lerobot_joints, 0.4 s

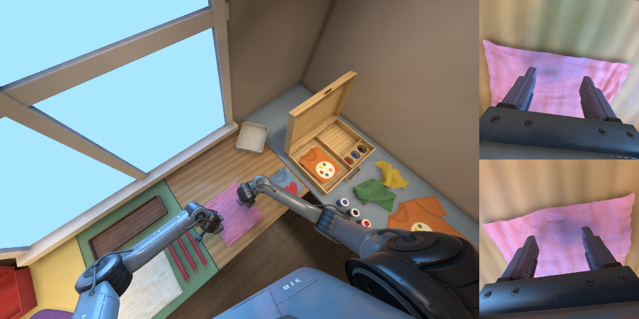R joints 4 15 -34 85 -59 -72 -13, 330 -112 63, 0 0 -100, -97 -24 0, 66. L joints 40 23 -93 88 -60 -44 68, 286 74 63, 0 0 -100, 97 24 0, 66. Torso joints 636. Base. Head -25 67. Camera 213 -25 965, 36 -17 -92, -42 -91 0
{"right_j1.pos": 4.4, "right_j2.pos": 15.5, "right_j3.pos": -33.5, "right_j4.pos": 85.4, "right_j5.pos": -58.5, "right_j6.pos": -72.1, "right_j7.pos": -12.8, "right_grip.pos": 70, "left_j1.pos": 40.0, "left_j2.pos": 22.9, "left_j3.pos": -93.0, "left_j4.pos": 88.3, "left_j5.pos": -60.5, "left_j6.pos": -44.1, "left_j7.pos": 68.0, "left_grip.pos": 70, "t1.pos": 636.2, "forward.pos": 0.0, "left.pos": 0.0, "turn_left.pos": 0.0, "pan.pos": -24.6, "tilt.pos": 66.6}

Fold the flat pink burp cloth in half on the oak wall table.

{"right_j1.pos": 4.8, "right_j2.pos": 15.6, "right_j3.pos": -33.9, "right_j4.pos": 85.0, "right_j5.pos": -58.6, "right_j6.pos": -71.6, "right_j7.pos": -13.4, "right_grip.pos": 70, "left_j1.pos": 39.5, "left_j2.pos": 23.1, "left_j3.pos": -92.7, "left_j4.pos": 88.6, "left_j5.pos": -60.5, "left_j6.pos": -44.6, "left_j7.pos": 69.3, "left_grip.pos": 70, "t1.pos": 636.2, "forward.pos": 0.1, "left.pos": 0.0, "turn_left.pos": 0.0, "pan.pos": -24.6, "tilt.pos": 66.6}
